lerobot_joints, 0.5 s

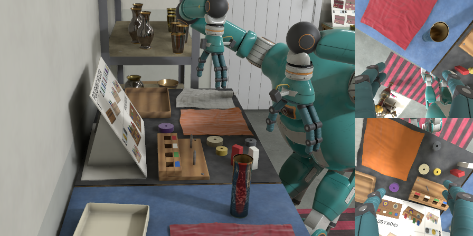R joints 142 76 -74 119 120 -99 -6, 401 -155 222, 6 -1 -100, 10 100 0, 120, tips 0 -69 146, 12 68 148, -12 68 148. L joints 152 84 -103 90 -64 99 -55, 518 320 224, 0 0 -100, 0 -100 0, 118, tips 0 69 146, 12 -66 147, -12 -66 147. Torso joints 344. Base. Camera 1267 964 661, -51 -77 -38, -84 55 1
{"right_j1.pos": 142.0, "right_j2.pos": 75.6, "right_j3.pos": -73.9, "right_j4.pos": 119.3, "right_j5.pos": 119.9, "right_j6.pos": -98.6, "right_j7.pos": -6.2, "right_grip.pos": 95, "right_thumb_x.pos": 0.0, "right_thumb_y.pos": -68.6, "right_thumb_z.pos": 146.4, "right_index_x.pos": 11.5, "right_index_y.pos": 68.3, "right_index_z.pos": 147.7, "right_middle_x.pos": -11.5, "right_middle_y.pos": 68.3, "right_middle_z.pos": 147.7, "left_j1.pos": 151.8, "left_j2.pos": 84.5, "left_j3.pos": -102.8, "left_j4.pos": 90.4, "left_j5.pos": -64.3, "left_j6.pos": 99.2, "left_j7.pos": -54.8, "left_grip.pos": 93, "left_thumb_x.pos": 0.0, "left_thumb_y.pos": 68.6, "left_thumb_z.pos": 145.8, "left_index_x.pos": 11.5, "left_index_y.pos": -66.4, "left_index_z.pos": 146.8, "left_middle_x.pos": -11.5, "left_middle_y.pos": -66.4, "left_middle_z.pos": 146.8, "t1.pos": 344.0, "forward.pos": 0.0, "left.pos": 0.0, "turn_left.pos": 0.0}

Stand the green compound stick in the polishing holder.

{"right_j1.pos": 136.7, "right_j2.pos": 88.5, "right_j3.pos": -75.3, "right_j4.pos": 120.0, "right_j5.pos": 112.2, "right_j6.pos": -98.4, "right_j7.pos": -15.3, "right_grip.pos": 86, "right_thumb_x.pos": 0.0, "right_thumb_y.pos": -62.6, "right_thumb_z.pos": 145.6, "right_index_x.pos": 11.5, "right_index_y.pos": 61.5, "right_index_z.pos": 146.9, "right_middle_x.pos": -11.5, "right_middle_y.pos": 61.5, "right_middle_z.pos": 146.9, "left_j1.pos": 151.7, "left_j2.pos": 84.4, "left_j3.pos": -102.8, "left_j4.pos": 90.4, "left_j5.pos": -64.3, "left_j6.pos": 99.1, "left_j7.pos": -54.8, "left_grip.pos": 81, "left_thumb_x.pos": 0.0, "left_thumb_y.pos": 60.3, "left_thumb_z.pos": 145.6, "left_index_x.pos": 11.5, "left_index_y.pos": -56.9, "left_index_z.pos": 146.6, "left_middle_x.pos": -11.5, "left_middle_y.pos": -56.9, "left_middle_z.pos": 146.6, "t1.pos": 344.7, "forward.pos": -0.3, "left.pos": -0.1, "turn_left.pos": 0.0}
